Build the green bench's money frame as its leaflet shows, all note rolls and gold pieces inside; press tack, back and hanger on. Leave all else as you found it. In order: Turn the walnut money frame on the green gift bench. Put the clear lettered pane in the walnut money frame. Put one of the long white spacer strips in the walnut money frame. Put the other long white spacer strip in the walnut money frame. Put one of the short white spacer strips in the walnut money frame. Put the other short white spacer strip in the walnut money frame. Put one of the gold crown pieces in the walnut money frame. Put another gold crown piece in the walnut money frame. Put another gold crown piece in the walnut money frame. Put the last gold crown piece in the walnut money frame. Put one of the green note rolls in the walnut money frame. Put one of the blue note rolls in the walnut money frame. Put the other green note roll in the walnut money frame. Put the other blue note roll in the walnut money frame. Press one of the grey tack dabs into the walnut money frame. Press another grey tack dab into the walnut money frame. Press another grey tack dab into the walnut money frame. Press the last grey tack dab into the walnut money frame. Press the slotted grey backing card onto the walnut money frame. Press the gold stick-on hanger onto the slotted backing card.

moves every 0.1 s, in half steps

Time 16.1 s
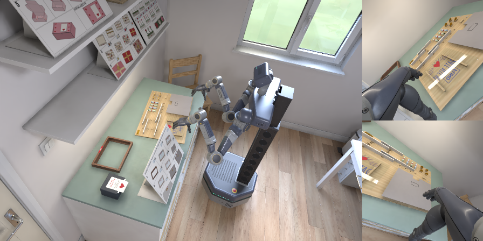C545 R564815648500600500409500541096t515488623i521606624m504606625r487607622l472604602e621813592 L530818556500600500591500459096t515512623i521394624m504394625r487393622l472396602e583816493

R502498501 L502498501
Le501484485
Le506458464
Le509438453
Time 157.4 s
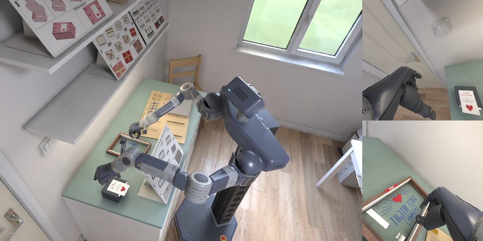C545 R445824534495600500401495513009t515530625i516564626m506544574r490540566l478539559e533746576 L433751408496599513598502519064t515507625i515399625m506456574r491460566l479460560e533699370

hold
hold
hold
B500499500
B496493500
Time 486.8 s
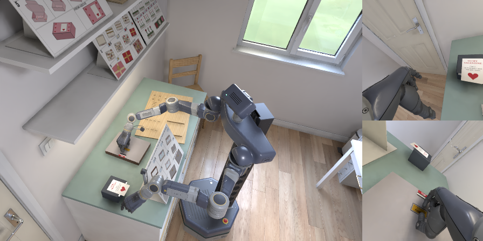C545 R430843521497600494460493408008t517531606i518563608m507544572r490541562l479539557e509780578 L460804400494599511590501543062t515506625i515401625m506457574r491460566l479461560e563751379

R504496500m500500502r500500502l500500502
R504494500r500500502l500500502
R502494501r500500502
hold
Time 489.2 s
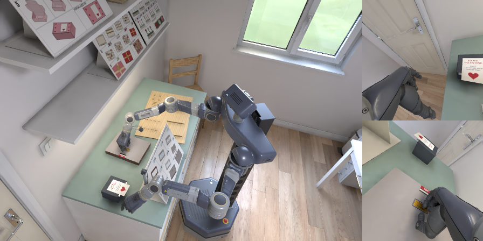C545 R431844524504599509460510409005t518531606i519558602m507543574r490540566l479539559e506776573 L461804399493599511590501543062t515506625i515401625m506457574r491460566l479461560e563751379

Ri498509511
Ri497511511
Ri497512511
Ri497513510
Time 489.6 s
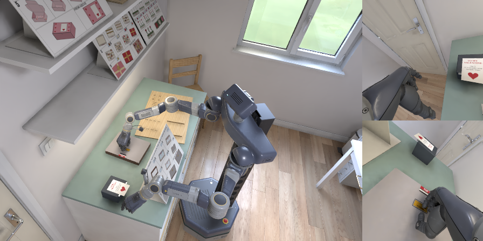C545 R431843524504600509460510409006t518531606i519559605m507543574r490540566l479539559e506776573 L461804399493599511590501543062t515506625i515401625m506457574r491460566l479461560e563751379

Ri497514510
hold
Ri497514510
Ri497515510
hold
R507532508i497516509
R507522508i496516509
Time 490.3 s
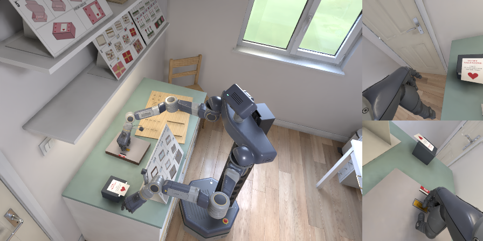C545 R431843525504600509460510409007t518531606i518561606m507544574r490540566l479539559e506776574 L461804399493599511590501543062t515506625i515401625m506457574r491460566l479461560e563752379

R507508508i496516509
R505492504
R504476502i497514506e495474502
R506462501e498470508
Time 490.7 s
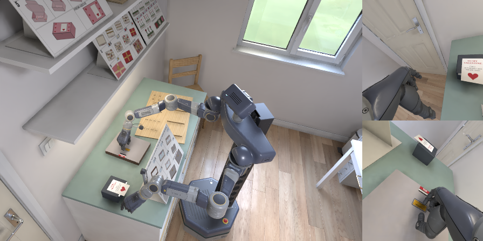C545 R432839525505599511461512409014t518531606i515575614m507544574r490540566l479539559e506772575 L460804400494599511590501543062t515506625i515401625m506457574r491460566l479461560e563752379

R513454501t500498500i499515501e499476511
R523456502t500501499i500504499m500500498r500500499l500500499e508476521
R529460504t499495500i501497493m499500500r500500501l500500501
R532464506i502488493
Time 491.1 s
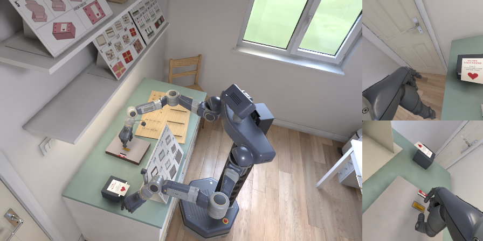C545 R436830526504599511460512409018t517528606i515578611m506544574r490540566l478539559e508767581 L461804400494599511590501543062t515506625i515401625m506457574r491460566l479461560e563752379

R535462505t499494500i500501501m500500501r500500501l501500501
R538464504t500499499i500502504m500500499r500500498l501501498
R538462504t500497500i501496498m501500500r500500499l501500500
R537462506t500497500i501493495
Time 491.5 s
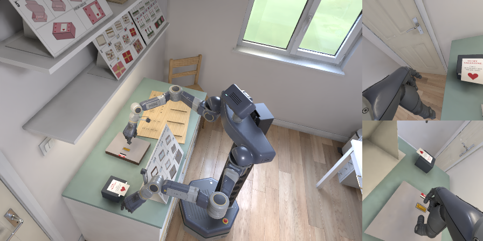C545 R444822527504599511460512409020t517524606i516574610m506544574r490540565l479539559e513762588 L460804400494599511590501543062t515506625i515401625m506457574r491460566l479461560e563751379

R535464505t499494501i500498496m500500501r500500501l500500501e515474520
R535466505t499494501i499504499e514470517
R536466503e518476519
R537466506t499495502i499505502
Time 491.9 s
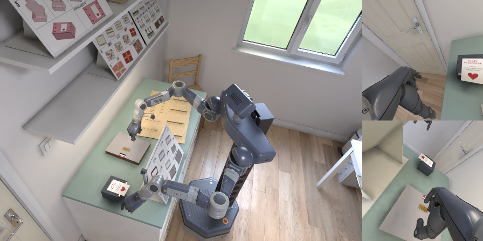C545 R451814528504599511460512409028t516518607i516577608m506544574r490540566l479539560e517756594 L460804400494599511590501543062t515506625i515401625m506457574r491460566l479461560e563751379

R537466506i500503501
R536468503t499495504i499505505
R536468503i500503503
R533470504t500495506i500505506
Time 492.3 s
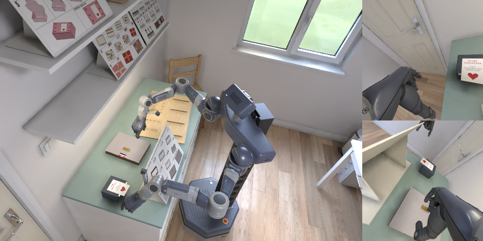C545 R459807529504599511460512409036t515512611i515582612m506544574r490540566l479539560e522752599 L460804400494599511590501543062t515506625i515401625m506457574r491460566l479461560e563751379

R527476504i500503504
R516486503
hold
hold
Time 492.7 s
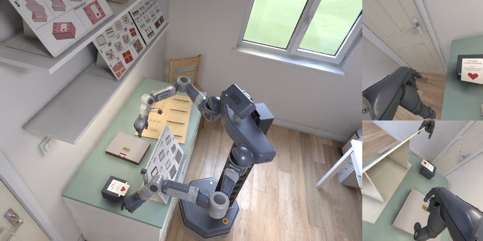C545 R461805530505599511460512409040t515510615i515585616m506544574r490540566l479539560e525750600 L460804400494599511590501543062t515506625i515401625m506457574r491460566l479461560e563751379

hold
hold
hold
hold
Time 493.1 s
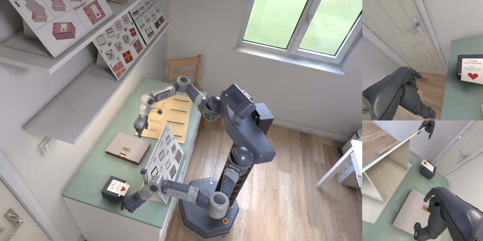C545 R461805530505599511460512409040t515510615i515585616m506544574r490540566l479539560e525750600 L460804400494599511590501543062t515506625i515401625m506457574r491460566l479461560e563751379

hold
hold
hold
hold
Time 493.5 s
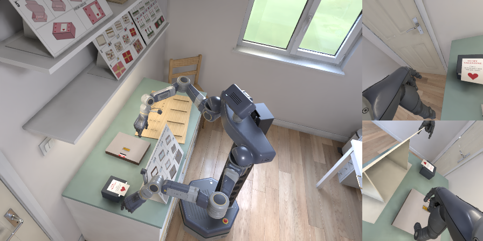C545 R461805530505599511460512409040t515510615i515585616m506544574r490540566l479539560e525750600 L460804400494599511590501543062t515506625i515401625m506457574r491460566l479461560e563751379

done
